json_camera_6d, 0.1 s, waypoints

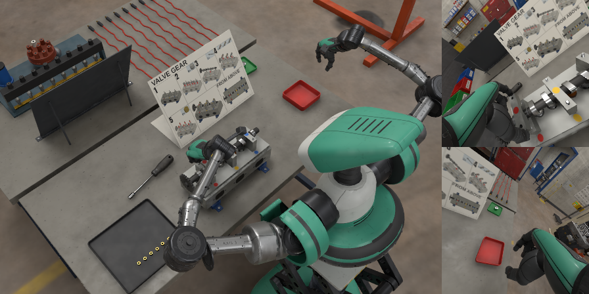R 385 -313 1679, 2 61 79, -43 -71 56, 22, tips 15 21 124, 16 72 125, 6 44 74, -10 40 66, -21 39 60. L -55 51 1503, 2 60 80, 69 57 -45, 54, tips 15 0 125, 15 -94 126, 7 -44 63, -10 -42 57, -22 -42 51. Base. Camera 1404, -2 -61 -80
{"right": {"position": [0.385, -0.313, 1.679], "rotation": [-0.902, 0.354, -0.246, -0.431, -0.709, 0.558], "gripper": 0.022, "thumb": [0.015, 0.021, 0.124], "index": [0.016, 0.072, 0.125], "middle": [0.006, 0.044, 0.074], "ring": [-0.010, 0.040, 0.066], "little": [-0.021, 0.039, 0.060]}, "left": {"position": [-0.055, 0.051, 1.503], "rotation": [0.725, -0.557, 0.406, 0.689, 0.569, -0.449], "gripper": 0.054, "thumb": [0.015, 0.000, 0.125], "index": [0.015, -0.094, 0.126], "middle": [0.007, -0.044, 0.063], "ring": [-0.010, -0.042, 0.057], "little": [-0.022, -0.042, 0.051]}, "base": [0.000, 0.000, 0.000]}

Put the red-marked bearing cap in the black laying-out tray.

{"right": {"position": [0.385, -0.314, 1.678], "rotation": [-0.902, 0.354, -0.246, -0.431, -0.709, 0.558], "gripper": 0.022, "thumb": [0.015, 0.021, 0.124], "index": [0.016, 0.073, 0.125], "middle": [0.006, 0.044, 0.074], "ring": [-0.010, 0.040, 0.066], "little": [-0.021, 0.039, 0.060]}, "left": {"position": [-0.055, 0.033, 1.479], "rotation": [0.726, -0.558, 0.402, 0.688, 0.569, -0.450], "gripper": 0.038, "thumb": [0.016, -0.016, 0.126], "index": [0.016, -0.079, 0.127], "middle": [0.007, -0.044, 0.063], "ring": [-0.011, -0.043, 0.056], "little": [-0.021, -0.041, 0.052]}, "base": [0.000, 0.001, 0.000]}
